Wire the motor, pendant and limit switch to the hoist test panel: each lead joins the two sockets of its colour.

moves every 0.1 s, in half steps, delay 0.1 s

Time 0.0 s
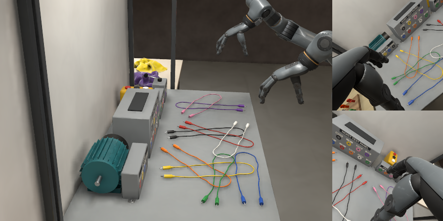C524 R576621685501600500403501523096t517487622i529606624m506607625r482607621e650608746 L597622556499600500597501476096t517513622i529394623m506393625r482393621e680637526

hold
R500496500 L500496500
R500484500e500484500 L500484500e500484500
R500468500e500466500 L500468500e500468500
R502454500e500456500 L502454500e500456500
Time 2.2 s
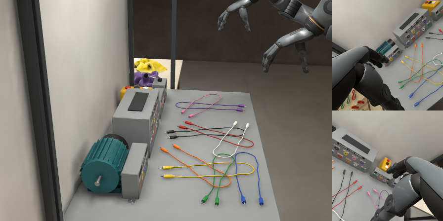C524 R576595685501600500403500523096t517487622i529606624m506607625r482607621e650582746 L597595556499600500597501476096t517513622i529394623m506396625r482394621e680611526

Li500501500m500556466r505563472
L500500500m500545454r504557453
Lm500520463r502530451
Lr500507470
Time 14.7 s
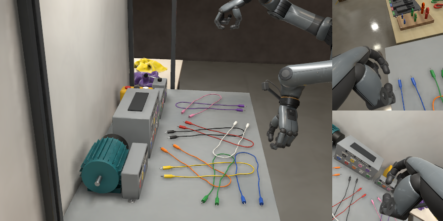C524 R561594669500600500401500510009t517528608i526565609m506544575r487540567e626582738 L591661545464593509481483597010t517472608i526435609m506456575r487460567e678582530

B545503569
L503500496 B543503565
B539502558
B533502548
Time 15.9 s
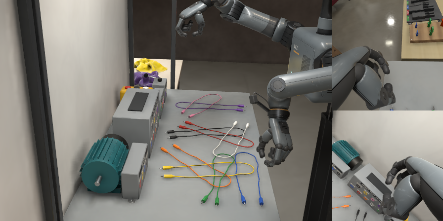C524 R518594643500600500400500495009t517528608i526565609m506544575r487540567e572582722 L566661525463593504466482593010t517472608i526435609m506456575r487460567e655582525

B552497445
B544498454
B532499468
B518499482
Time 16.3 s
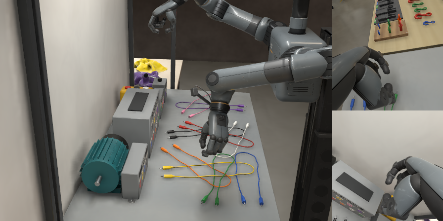C524 R498595664501600500400501508009t517528608i526565609m506544575r487540567e565582733 L531661540465593509479483596010t517472608i526435609m506456575r487460567e623582527

R512496490
L509500493
hold
hold
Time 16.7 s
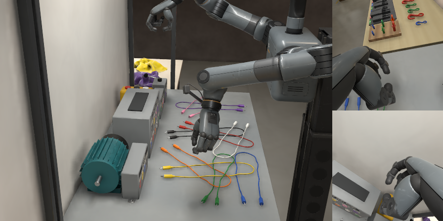C524 R497594666501600500400501510009t517528608i526565609m506544575r487540567e563582736 L528661542464593510481483597010t517472608i526435609m506456575r487460567e615582528

hold
R493502503
L498500500
hold
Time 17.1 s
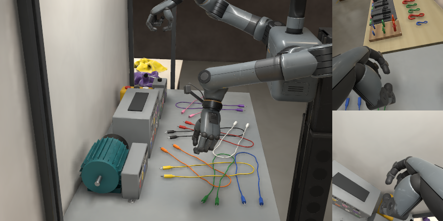C524 R497594666501600500400501510009t517528608i526565609m506544575r487540567e563582736 L528661542464593509481483597010t517472608i526435609m506456575r487460567e616582528

hold
hold
B500500500 E493508
E474529
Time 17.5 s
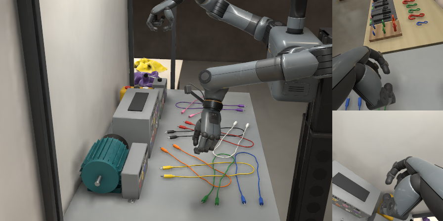C524 R497594666500600500400500510009t517528608i526565609m506544575r487540567e563582736 L528661542464593510481483597010t517472608i526435609m506456575r487460567e616582528

E453553
E443565
E453554
hold
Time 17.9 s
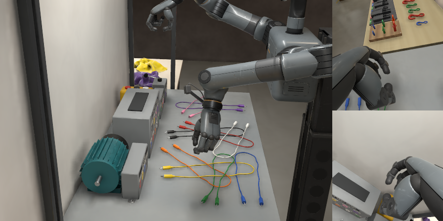C524 R497594666501600500400500510009t517528608i526565609m506544575r487540567e563582736 L528661542464593510481483597010t517472608i526435609m506456575r487460567e616582528

hold
hold
hold
hold
hold
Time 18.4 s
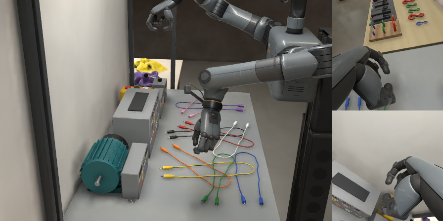C524 R497594666501600500400501510009t517528608i526565609m506544575r487540567e563582736 L528661542464593509481483597010t517472608i526435609m506456575r487460567e616582528

R502502504500502500500 L502502502500498500500
R512514525498508500500 L513514515500482500500
R523530550498516498500 L527528530498464500500
R535544573496526498500 L534536539496450500500
R545552590492534499500 L536540543496440500500
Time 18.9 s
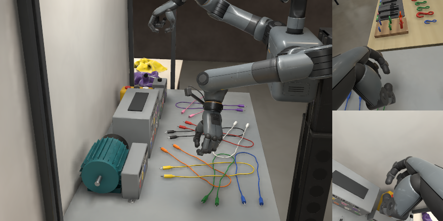C524 R501598673501600499402501518009t517528608i526565609m506544575r487540567e567585744 L532665545463593502463483591010t517472608i526435609m506456575r487460567e608584528

R547556596492540497500 L536540541498434498500
R547558594492544497500 L534538537498432498500
R549556590492546499500 L529536535498432498500
R549554590492548501500 L529536533498432498500
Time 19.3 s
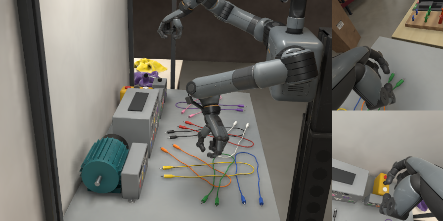C524 R509609691500600493410503543009t517528608i526565609m506544575r487540567e576589757 L539673553466593485429485568010t517472608i526435609m506456575r487460567e596588529

R547554590490550501500 L527534534498432498500
R547554588490550501500 L527532534498432498500e457522514
R546552586492550501500 L527532532498434498500
R547552588492550503500 L527534532498434498500
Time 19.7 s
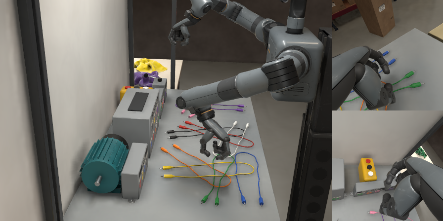C524 R519621710495599486431507572009t517528608i526565609m506544575r487540567e592592769 L545680560479593469404487524010t517472608i526435609m506456575r487460567e585594531

R544552584492550505500 L529534531500434496500
R546552584492550505500 L529534533502432496500
R546554586492550505500 L529538535502434498500
R546554586495550507500 L531540535500436498500
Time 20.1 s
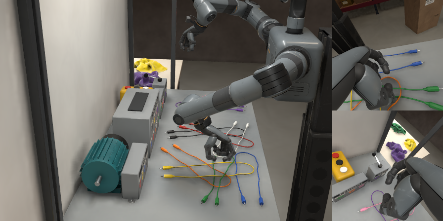C524 R529633729485597483463511592009t517528608i526565609m506544575r487540567e610590775 L552688567500593463404489474010t517472608i526435609m506456575r487460567e581599532

R546554586495550507500 L533540535500440498500
R546552586497548508500 L533540535502448498500
R547554588497546508500 L529534529502468500500
R547554588497544506500 L522524522502488500500
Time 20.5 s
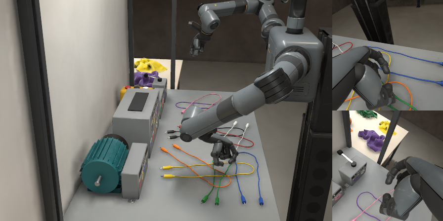C524 R538645748474596486500514599009t517528608i526565609m506544575r487540567e627584775 L560697575518592466425491435010t517472608i526435609m506456575r487460567e582603531

R547556592499542506500 L513514513
R545554588501536506500
R537546575501528506500
R530536557500522504500 L500500500
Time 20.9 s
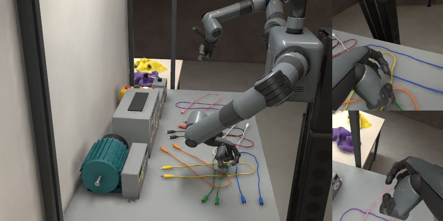C524 R549658770465594495531517593009t517528608i526565609m506544575r487540567e638577771 L563700578520593468428492431010t517472608i526435609m506456575r487460567e582604531

R517520533500512502500
hold
hold
hold
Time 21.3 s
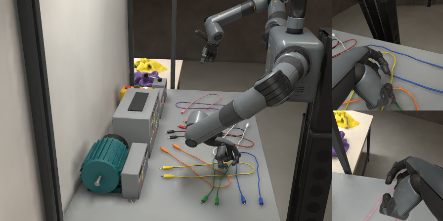C524 R552662776463593498538517591009t517528608i526565609m506544575r487540567e638576770 L563700578520593468428492431010t517472608i526435609m506456575r487460567e582604531

hold
L503514486515504505500
L506528475529508509500
L507536473535508511500
